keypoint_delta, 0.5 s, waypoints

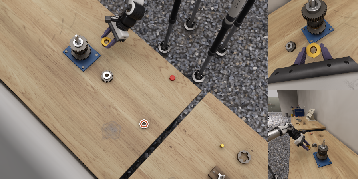R -100 1436 716, -60 75 -27, -41 0 91, 47. Base. Camera 1528, 2 95 32, 100 -2 0

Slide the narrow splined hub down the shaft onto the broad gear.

R387357481501501505505500484 B500500500
